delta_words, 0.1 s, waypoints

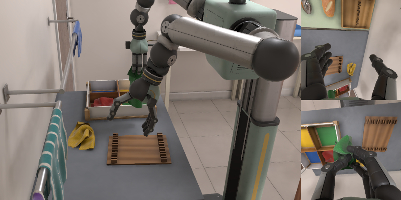R -39 511 1342, 0 100 -1, 15 -1 -99, 1, tips 0 -6 143, 23 -1 145, 0 12 147, -23 -5 144. L -51 492 847, -41 91 -7, -90 -42 -13, 99, tips 0 59 146, 23 -57 147, 0 -58 147, -23 -58 147. Base. Camera 800, 1 44 90, 100 -3 0

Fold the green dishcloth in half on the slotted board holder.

R left 2 down 1 away 42 tipaway 0 close 1t500506497i500500499m500491497r500500499 L down 1 open 1t500500500i500500500m500500500r500500500 B500500500
